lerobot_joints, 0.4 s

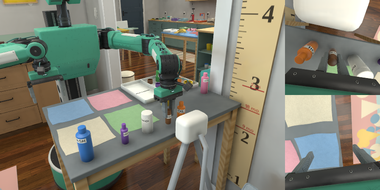R joints 91 54 -81 127 -83 98 -107, 450 -220 131, 0 0 -100, 0 -100 0, 110. L joints 90 14 -90 43 90 -89 29, 803 163 67, 1 0 -100, 0 -100 0, 24. Torso joints 520. Base. Camera 1374 -317 489, -77 49 -41, 55 83 -5
{"right_j1.pos": 91.3, "right_j2.pos": 54.3, "right_j3.pos": -80.6, "right_j4.pos": 126.7, "right_j5.pos": -83.3, "right_j6.pos": 97.9, "right_j7.pos": -107.1, "right_grip.pos": 100, "left_j1.pos": 89.9, "left_j2.pos": 13.7, "left_j3.pos": -90.1, "left_j4.pos": 42.6, "left_j5.pos": 89.9, "left_j6.pos": -89.3, "left_j7.pos": 29.0, "left_grip.pos": 21, "t1.pos": 519.6, "forward.pos": 0.0, "left.pos": 0.0, "turn_left.pos": 0.0}

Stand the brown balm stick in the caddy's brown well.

{"right_j1.pos": 91.3, "right_j2.pos": 54.2, "right_j3.pos": -80.6, "right_j4.pos": 126.7, "right_j5.pos": -83.2, "right_j6.pos": 97.9, "right_j7.pos": -107.0, "right_grip.pos": 100, "left_j1.pos": 94.4, "left_j2.pos": 19.9, "left_j3.pos": -91.1, "left_j4.pos": 55.4, "left_j5.pos": 92.9, "left_j6.pos": -92.1, "left_j7.pos": 35.6, "left_grip.pos": 12, "t1.pos": 519.2, "forward.pos": 0.0, "left.pos": 0.0, "turn_left.pos": 0.0}
